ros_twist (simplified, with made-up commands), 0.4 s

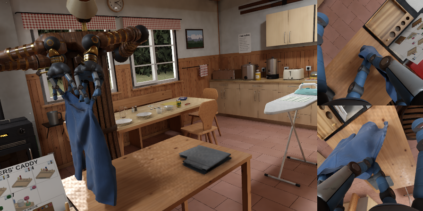R 466 -303 1338, 13 4 -99, -31 95 0, 0, tips 0 -6 181, 116 0 177, 1 12 183, -116 0 177. L 791 -274 1337, 35 -28 -89, 0 -95 30, 0, tips 0 3 179, 116 0 177, -4 -12 184, -116 0 177. Base. Camera 1796 -564 1481, -82 53 -20, 56 82 -10

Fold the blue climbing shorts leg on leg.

right_twist: {linear: {x: -0.015, y: 0.021, z: -0.080}, angular: {x: 0.00, y: 0.02, z: -0.02}}
right_gripper: {position: 0.000}
right_thumb: {thumb_x: 0.000, thumb_y: 0.000, thumb_z: 0.000}
right_index: {index_x: 0.000, index_y: 0.000, index_z: 0.000}
right_middle: {middle_x: 0.000, middle_y: 0.000, middle_z: 0.000}
right_ring: {ring_x: 0.000, ring_y: 0.000, ring_z: 0.000}
left_twist: {linear: {x: 0.011, y: 0.023, z: -0.078}, angular: {x: 0.05, y: 0.02, z: -0.09}}
left_gripper: {position: 0.000}
left_thumb: {thumb_x: 0.000, thumb_y: 0.000, thumb_z: 0.000}
left_index: {index_x: 0.000, index_y: 0.000, index_z: 0.000}
left_middle: {middle_x: 0.000, middle_y: 0.000, middle_z: 0.000}
left_ring: {ring_x: 0.000, ring_y: 0.000, ring_z: 0.000}
cmd_vel: {linear: {x: 0.000, y: 0.000}, angular: {z: 0.000}}
